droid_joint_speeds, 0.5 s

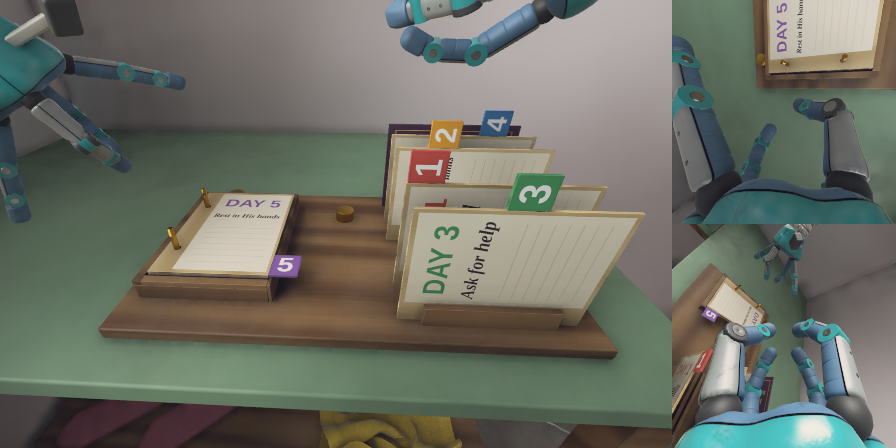R joints 65 48 -57 116 89 -31 66, 429 23 237, 14 92 -37, 97 -6 23, 29, tips 0 -21 123, 21 0 123, 0 21 123, -21 0 123. L joints 57 90 -67 130 -107 45 -70, 425 301 112, 40 -30 -86, -64 -77 -3, 31, tips 0 23 123, 96 0 108, 0 -22 123, -96 0 108. Torso joints 402. Base. Head 12 34. Camera 164 18 233, 82 17 -55, 20 -98 0

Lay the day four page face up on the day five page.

[-0.16, 0.11, 0.37, -0.58, 0.86, -0.86, -1.61, 0.77, 0.000, 0.000, 0.000, 0.000, 0.000, 0.000, 0.000, 0.000, 0.000, 0.000, 0.000, 0.000, 0.00, 0.00, 0.00, 0.00, 0.00, 0.00, 0.00, 0.75, 0.000, 0.000, 0.000, 0.000, 0.000, 0.000, 0.000, 0.000, 0.000, 0.000, 0.000, 0.000, 0.001, 0.000, 0.000, 0.000, 0.00, 0.00]
